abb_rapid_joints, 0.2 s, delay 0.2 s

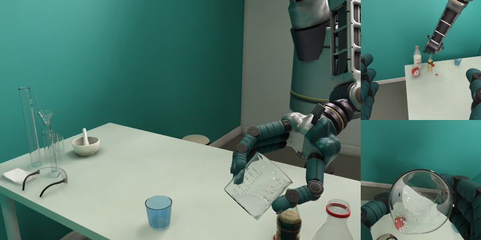R joints 10 75 -23 71 67 -48 35, 867 -699 1096, 37 -84 -41, -74 -53 41, 95, tips 0 -63 232, 37 50 234, 0 61 234, -37 52 234. L joints 17 45 -3 140 -71 -68 73, 577 -15 1329, 54 -82 -16, -84 -55 -2, 202, tips 0 120 232, 37 -117 234, 0 -117 234, -37 -117 234. Torso joints 414. Camera 1538 -988 1484, -94 16 -31, 17 98 -2
T_ROB_R: MoveAbsJ [10.2,74.7,-23.3,71.3,67.5,-47.8,35.0], vmax, fine, tool0;
T_ROB_R: g_MoveTo 95.2;
T_ROB_R: Set_thumb [0.0,-62.9,231.8];
T_ROB_R: Set_index [36.8,50.1,234.5];
T_ROB_R: Set_middle [0.0,60.6,234.4];
T_ROB_R: Set_ring [-36.8,51.9,234.4];
T_ROB_L: MoveAbsJ [16.8,44.5,-3.3,140.0,-70.6,-68.1,72.8], vmax, fine, tool0;
T_ROB_L: g_MoveTo 201.7;
T_ROB_L: Set_thumb [0.0,119.6,231.8];
T_ROB_L: Set_index [36.8,-116.9,234.5];
T_ROB_L: Set_middle [0.0,-116.9,234.5];
T_ROB_L: Set_ring [-36.8,-116.9,234.5];
Set_torso [414.0];

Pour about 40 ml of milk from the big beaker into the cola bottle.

T_ROB_R: MoveAbsJ [10.1,74.7,-23.3,71.3,67.4,-48.0,35.1], vmax, fine, tool0;
T_ROB_R: g_MoveTo 80.2;
T_ROB_R: Set_thumb [0.0,-42.0,228.8];
T_ROB_R: Set_index [36.9,38.7,232.6];
T_ROB_R: Set_middle [0.0,50.1,233.5];
T_ROB_R: Set_ring [-36.9,40.4,232.5];
